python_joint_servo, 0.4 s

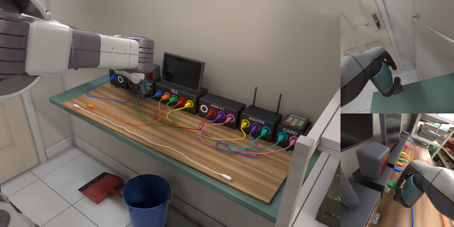R joints 80 -5 -99 60 -131 106 -18, 724 125 51, 27 -3 -96, 2 -100 3, 0, tips 23 46 134, 27 70 138, 8 54 93. L joints 102 64 -123 104 -132 84 -25, 621 533 111, 28 5 -96, 12 -99 -2, 15, tips 24 -33 133, 26 -84 135, 9 -54 93. Torso joints 557. Base. Camera -223 -839 730, 66 55 -51, 64 -77 0
right.servo_j([1.388, -0.088, -1.722, 1.046, -2.293, 1.853, -0.309])
right.gripper.move(0.000)
right.move_thumb(0.023, 0.046, 0.134)
right.move_index(0.027, 0.070, 0.138)
right.move_middle(0.008, 0.054, 0.093)
left.servo_j([1.786, 1.125, -2.150, 1.823, -2.310, 1.465, -0.428])
left.gripper.move(0.015)
left.move_thumb(0.024, -0.033, 0.133)
left.move_index(0.026, -0.084, 0.135)
left.move_middle(0.009, -0.054, 0.093)
torso.move(0.557)
base.move(0.000, 0.000, 0.000)

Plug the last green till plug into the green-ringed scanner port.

right.servo_j([1.390, -0.116, -1.727, 0.961, -2.295, 1.815, -0.358])
right.gripper.move(0.001)
right.move_thumb(0.027, 0.068, 0.121)
right.move_index(0.032, 0.045, 0.121)
right.move_middle(0.009, 0.054, 0.086)
left.servo_j([1.779, 1.114, -2.151, 1.807, -2.304, 1.458, -0.432])
